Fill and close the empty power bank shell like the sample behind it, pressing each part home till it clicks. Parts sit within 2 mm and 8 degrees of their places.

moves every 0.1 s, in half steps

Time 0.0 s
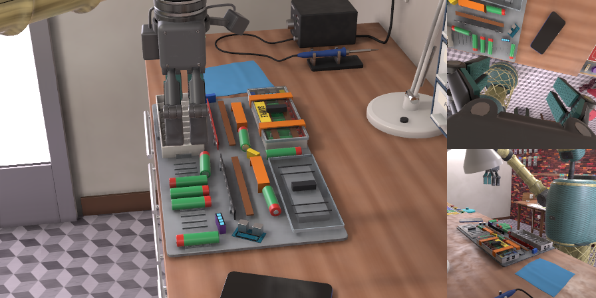C531 R488617463500600500507500400112e416556367

hold
R498504512
R496510530
R492520558500498500500
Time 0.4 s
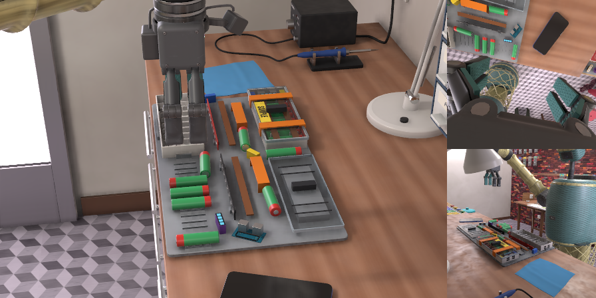C531 R488619467500600500507500400112e417555369

R489528583500496500500e534482554
R486536597e542484566
R485538601500496500500e542484574
R485538603e541484580
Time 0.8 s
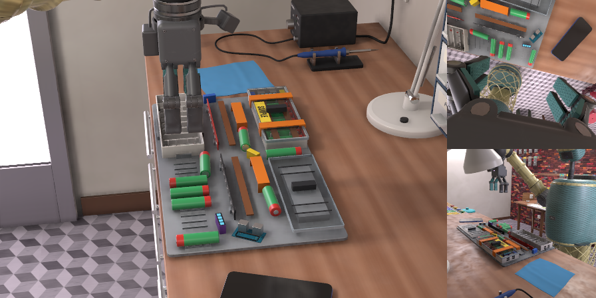C531 R485626488500600500510500401112e425551383

R487538605500496500500e540486584
R485538605e540488584
R485540605502496500500e539492588
R487538603e535496587
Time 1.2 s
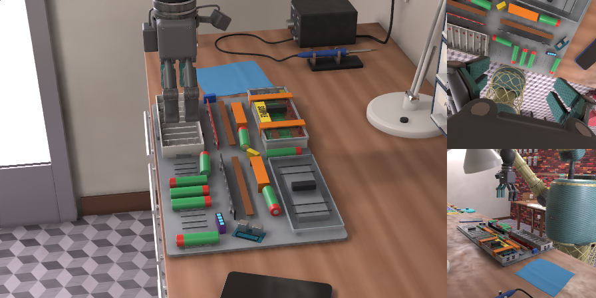C531 R482635511500600499513499401112e433548402

R485540601502498500500e535500589
R488538589500496498500e531502580
R491536576e525504566
R493528552
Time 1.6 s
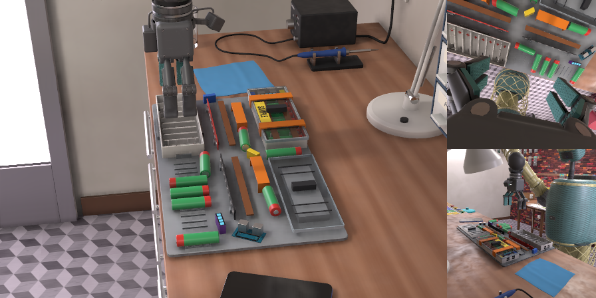C531 R479643529500600499515499401112e440549420

R496522528502500500500
R498514512
hold
hold
hold
